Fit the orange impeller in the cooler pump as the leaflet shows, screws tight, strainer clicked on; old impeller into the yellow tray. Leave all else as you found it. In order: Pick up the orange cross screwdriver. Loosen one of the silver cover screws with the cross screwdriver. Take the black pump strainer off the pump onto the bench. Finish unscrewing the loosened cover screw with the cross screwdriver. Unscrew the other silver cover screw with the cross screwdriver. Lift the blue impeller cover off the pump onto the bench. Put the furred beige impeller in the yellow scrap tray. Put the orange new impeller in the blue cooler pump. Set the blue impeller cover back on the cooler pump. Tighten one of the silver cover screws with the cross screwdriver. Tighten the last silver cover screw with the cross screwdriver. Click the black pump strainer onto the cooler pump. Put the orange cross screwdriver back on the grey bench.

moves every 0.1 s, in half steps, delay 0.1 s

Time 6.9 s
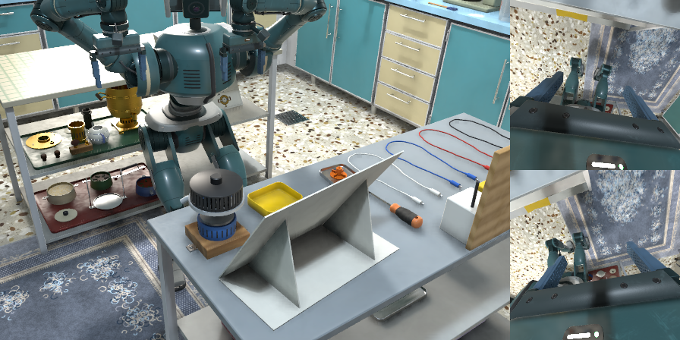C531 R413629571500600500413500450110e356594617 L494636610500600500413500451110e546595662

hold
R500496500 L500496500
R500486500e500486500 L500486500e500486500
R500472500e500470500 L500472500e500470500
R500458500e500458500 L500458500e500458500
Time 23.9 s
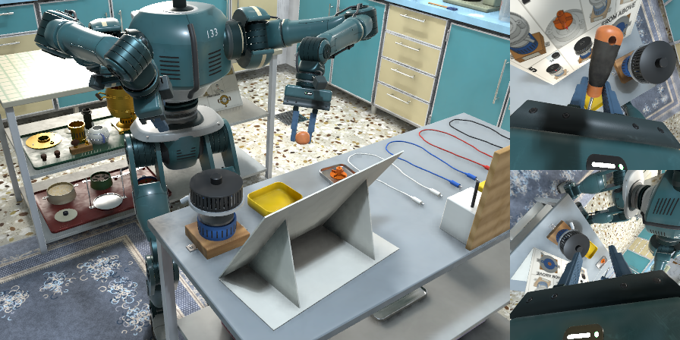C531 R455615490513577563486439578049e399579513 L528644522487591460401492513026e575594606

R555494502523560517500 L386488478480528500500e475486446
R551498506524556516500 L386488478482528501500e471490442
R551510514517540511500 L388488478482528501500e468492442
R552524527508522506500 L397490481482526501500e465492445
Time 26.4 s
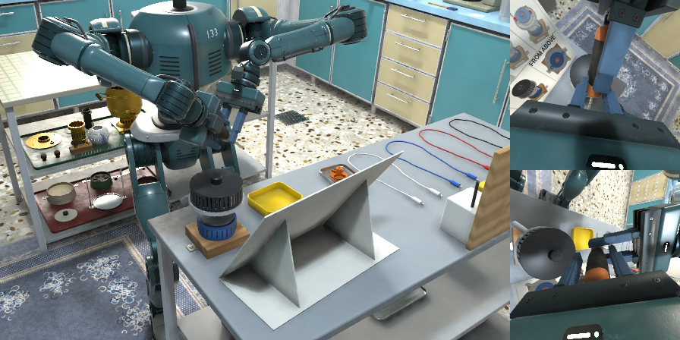C531 R482637514536567565533426559049e397582512 L485639513470579446413500549026e563590584

R500500497500500500460
R500500500500500500460
R499500501500500500460
R499502499
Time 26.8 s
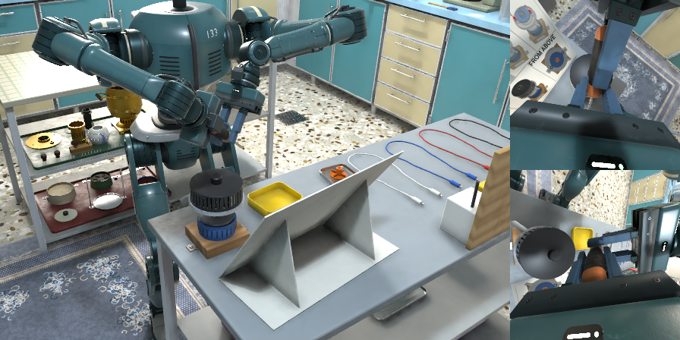C531 R483636514536567565533426559029e397582512 L485640513470579446413500549026e563590584

hold
hold
R499502499
hold
hold
L500498500500500500520
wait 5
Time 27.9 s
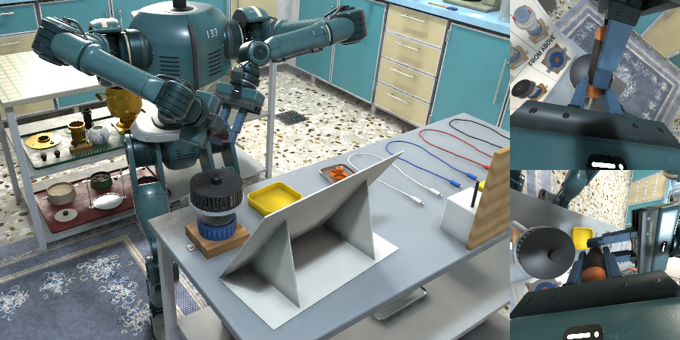C531 R483636513537567565533426558029e397582512 L485640513470579446413500549026e563590584

hold
hold
hold
hold
R487494493497500503500 L504490507
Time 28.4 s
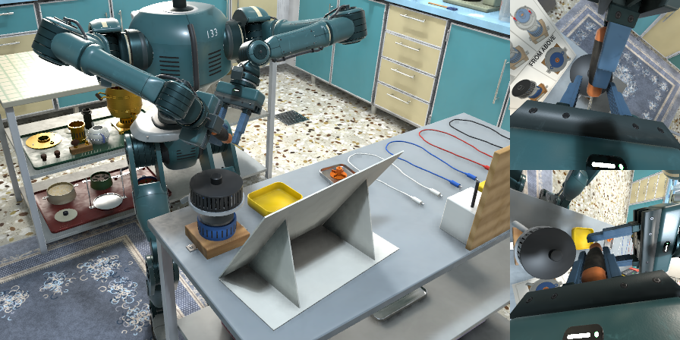C531 R482637513536567565533426559029e397582512 L485639513470579446413500549046e563590584

R466484480489500506500 L511472520
R441470469480500511500 L513462524504492501506
R422460459473500515500e449468520 L508466517514480500500
R410458452469498517500e443470522 L500486500524468499500
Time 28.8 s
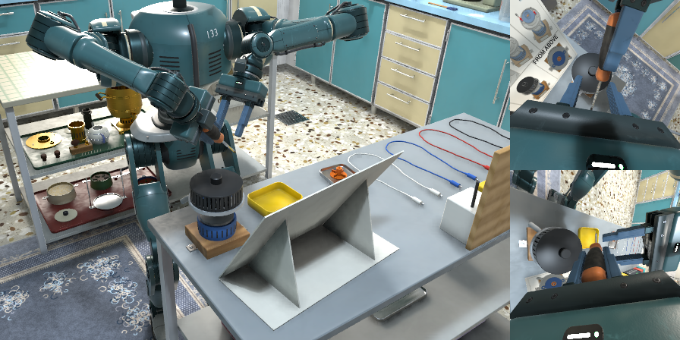C531 R476634510533573559536432564029e393578514 L487635516471579446412499547050e564588588

R404462446467498518500e442478521 L493508484531460497500
R403470444466500520500 L487526476537454497500
R400480444466500520500e445490521 L483532469540450497500
R398494443466500520500e442502518 L480534466537450497500
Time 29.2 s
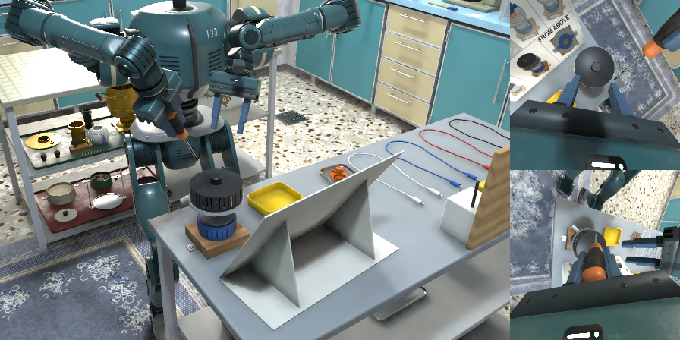C531 R456626499523589540543454578029e381573519 L485635514485590459402493521052e555582580

R397508442467500518500e445504518 L479534465537452497500
R397516442467500518500e445512515 L479534467537452497500
R400522444469500520500e443522514 L479532470534454497500
R414522450472500517500 L482526473528460497500
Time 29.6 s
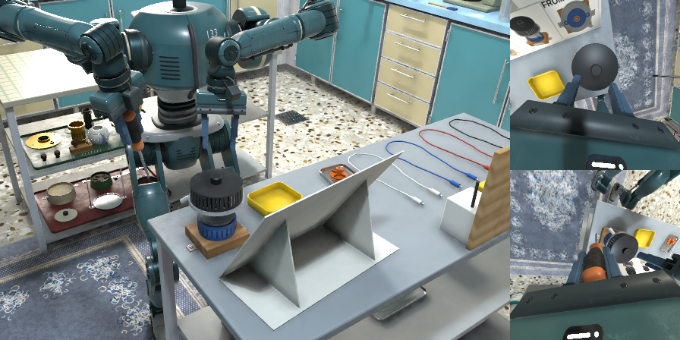C531 R435626487510598517548480586029e369574523 L481642508497598483402494483052e539583566

R434520462479500513500 L486518480521470499500
R459512476486500508500 L492510489513482501500
R482504490 L497506494506492500500
hold
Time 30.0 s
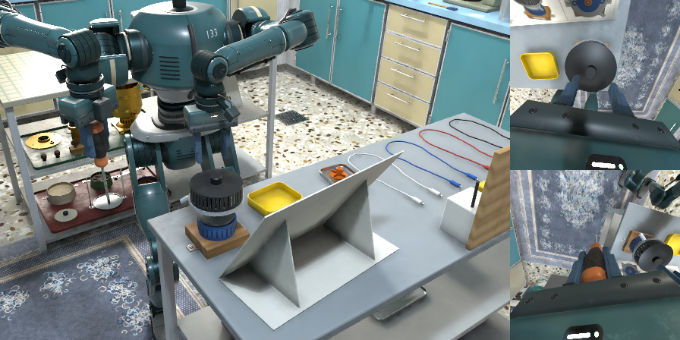C531 R420630478501600501549499587029e361578525 L478647504500600500408500460052e528587559

L500500500
hold
hold
hold
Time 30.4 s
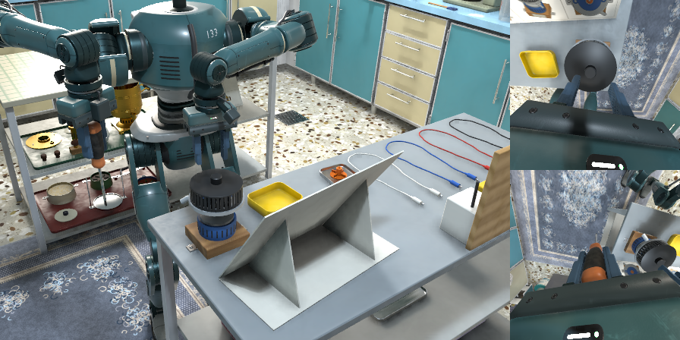C531 R419630478500600500549500587029e360578525 L477647503500600500409500460052e527587559

hold
L508516503
L514536506
L514548506
L507548504
